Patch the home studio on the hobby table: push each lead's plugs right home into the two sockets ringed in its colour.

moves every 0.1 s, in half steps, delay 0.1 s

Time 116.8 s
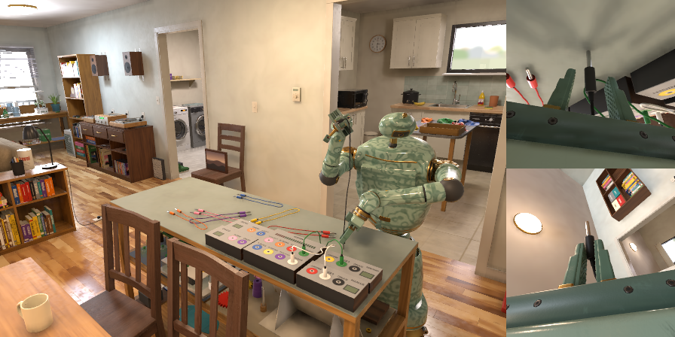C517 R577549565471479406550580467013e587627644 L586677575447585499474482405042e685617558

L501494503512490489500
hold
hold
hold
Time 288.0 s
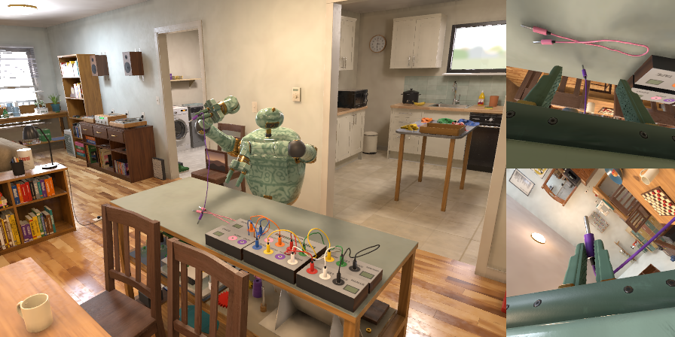C517 R427554666422517439547581464012e425577745 L465648684454580461568503426061e550598667

R500498500500502500500 L448540452501500524500
L443544449501500524500
L443546449499500523500
L443546449499502521500
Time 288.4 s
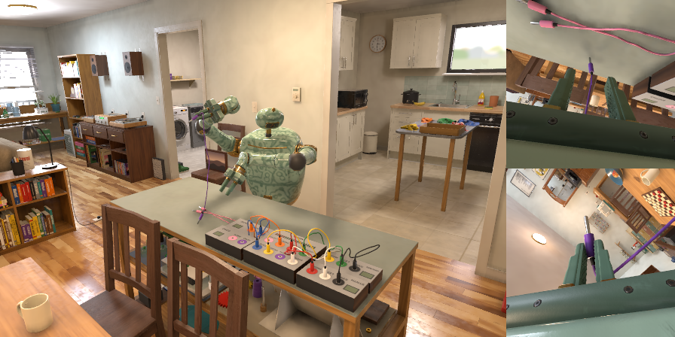C517 R427554665422518440546581463012e425577745 L454657674441571461567515427042e551613663

L441544448499502521500e489560502
L441544448500500519500e487552506
L441544448500500519500e482552510
L441542448499500516500
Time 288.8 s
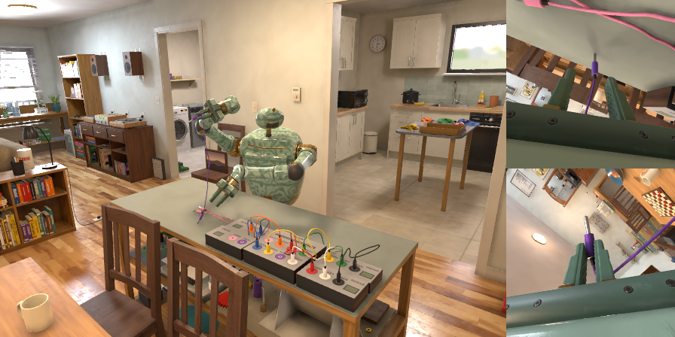C517 R427554665422518440546581463012e425577745 L441667662432562461564524427042e548626663

L444538447499500513500
L448534452
L455528459
L467518469
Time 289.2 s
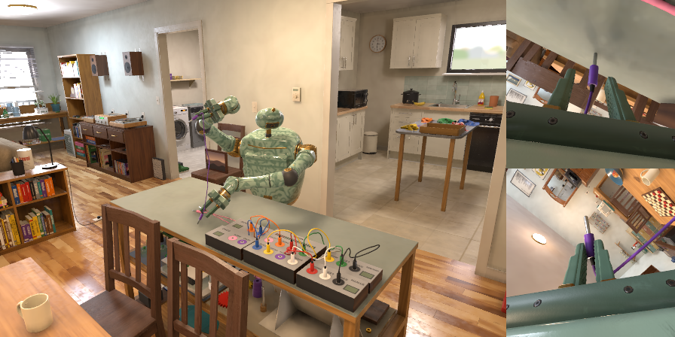C517 R427554665422518440546581463012e425577745 L429675650428557461562529427042e541635667

L480508483
L491502492499500502500
hold
hold
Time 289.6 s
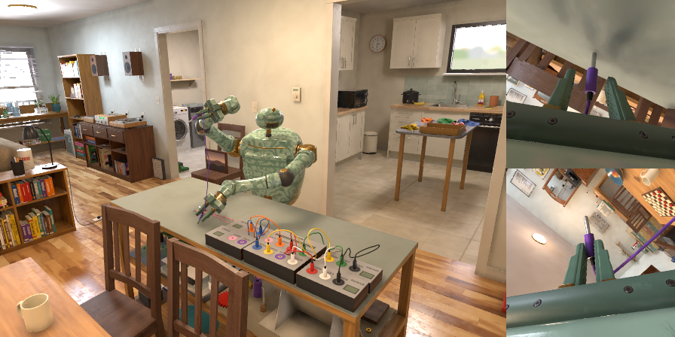C517 R427554665422517440546581463012e425577745 L425678647427557461562529427042e536636671

hold
L501498498501500503500
L501496498502502504460
L501498498503502502460
L500498500502500501469
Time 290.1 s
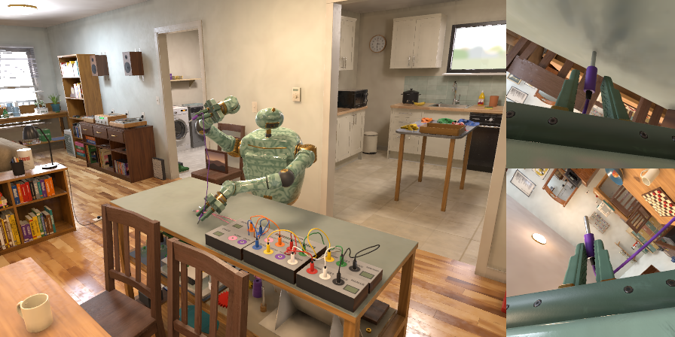C517 R427554665422518440546581463012e425577745 L425677646426556462561531427016e537637670

hold
hold
hold
hold
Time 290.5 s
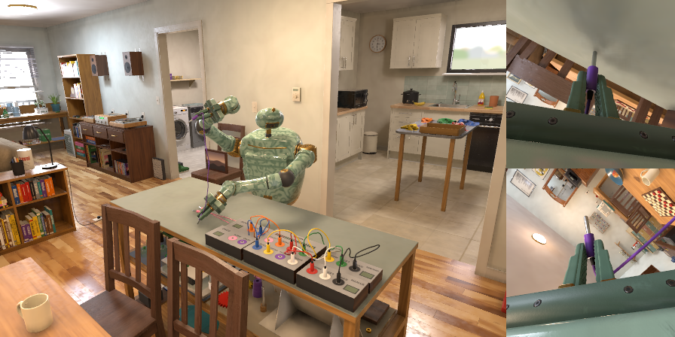C517 R427554665422518440546581463012e425577745 L425677646426556462561531427013e537637670

hold
R498502503 L502496501
R486514510502500494500 L510480499500496496500e503478495
R472532518504500486500 L523460494502492494500e510462488
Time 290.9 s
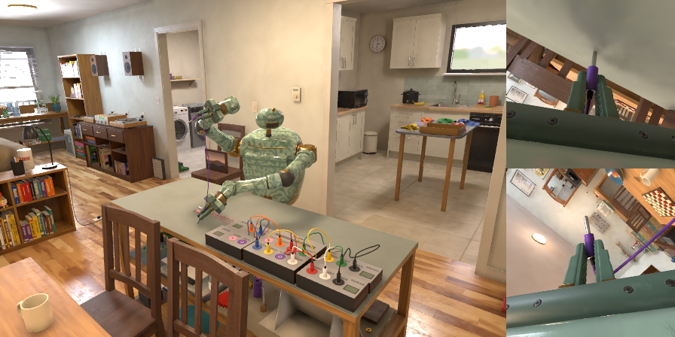C517 R426554666422518440547581464012e425577745 L425677646427556462561531427013e537636670

R464560522507500478500 L549444484502488489500
R463584524510502470500 L571438475503486488500
R474596519508502465500 L585440472503486488500
R484600514507502464500 L591444470503486488500
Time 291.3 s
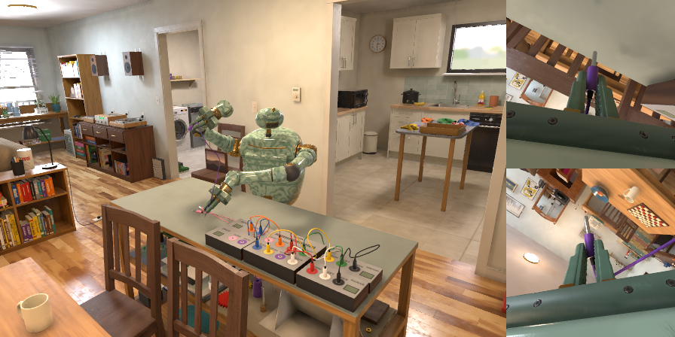C517 R419569670427535441561572467012e417582750 L437665642434562457569527433013e543627666

R493600510505500463500 L592448472503486488500e565452477
R500600507504500464500 L593452470503488488500e569448482
R505600503502500463500 L596456469502488489500
R510598499500498464500 L596456469502488489500
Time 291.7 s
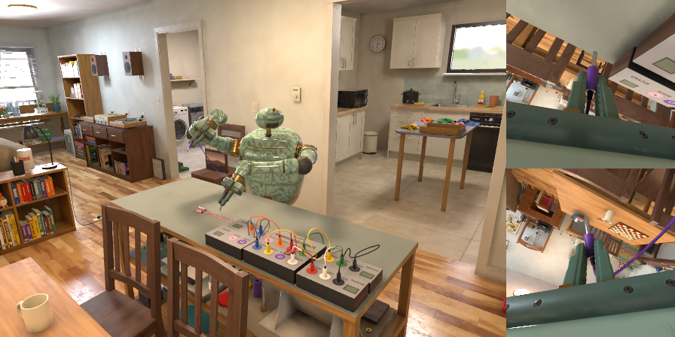C517 R417592671439554443578554468012e409589754 L457654636444568452577522441013e558617660

R514594497497498465500 L599456469503488488500
R517590496495498463500 L599458469503488488500
R519586496492496464500 L599460469502488489500
R520580494491496466500 L598462470504486491500
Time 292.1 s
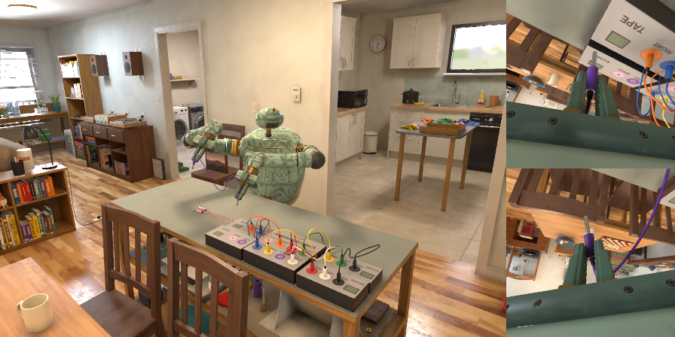C517 R421613670456567440590530468012e403600756 L478645629453572449584517448013e574610659

R519568493490496467500 L601460470505486489500
R519554493488496471500 L601460470503488488500
R515534495489496476500 L601462470503486488500
R508516498491496485500 L602464468503486488500e557476518
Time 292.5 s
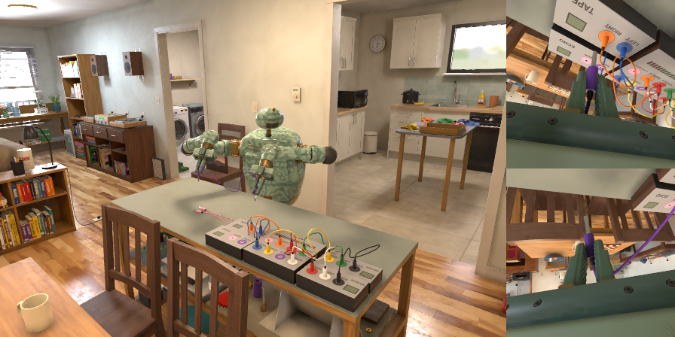C517 R425627669474570433595506469012e398612760 L499637623464577447589511456013e588605661

R502502501495498492500 L602464468503484485500
L597466472503484485500
L571478479503484488500
L544486488502488489500
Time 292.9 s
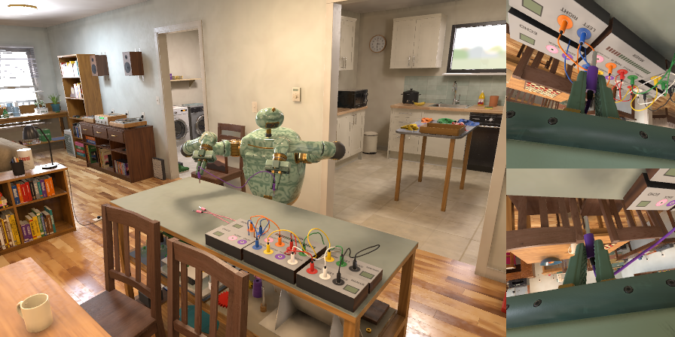C517 R425628668479569431596500471012e397616762 L520630617478581445594503466013e600601665

R500500500 L519492496502494494500
hold
L500500500500498500500
hold
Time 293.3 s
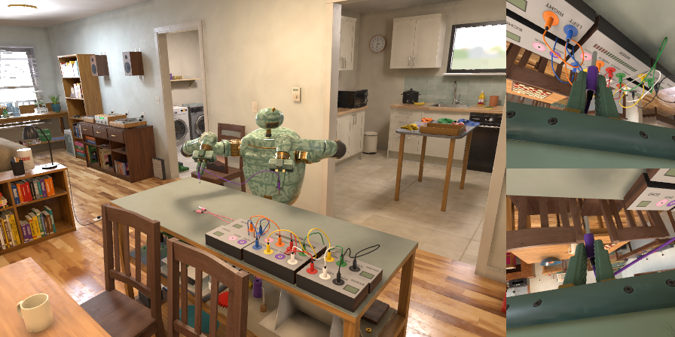C517 R425628668479569431596500471012e397616762 L524629616483582445595500470013e601599666

hold
hold
L502498501
B501505498
B502513495
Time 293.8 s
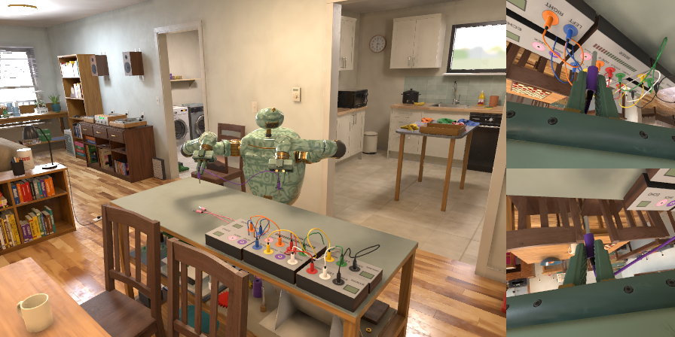C517 R425628668479569431596500471012e397616761 L524629615483582445596500471013e600599665

B503523491
B504532488
B506541486
B507548483
